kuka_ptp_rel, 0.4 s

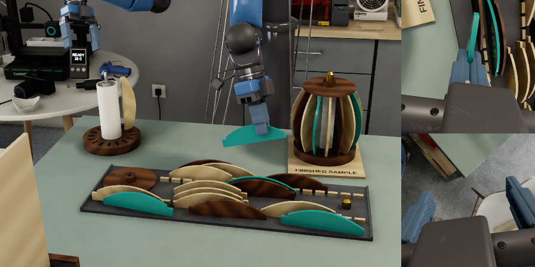R joints -15 23 94 31 -104 -95, 549 24 1072, 3 53 -85, 85 43 31, 94. L joints 65 5 108 -15 -95 62, 217 642 997, -10 39 -92, 77 61 18, 5. Torso joints 802. Base. Camera 755 1780 1593, -28 -85 -43, -94 33 -2

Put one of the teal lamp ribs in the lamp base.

R: PTP_REL {A1 -0.06, A2 -0.02, A3 0.08, A4 -0.04, A5 -0.01, A6 0.06}
L: PTP_REL {A1 -18.25, A2 -8.67, A3 9.20, A4 -11.47, A5 3.95, A6 6.32}
L: GRIP(0.0)
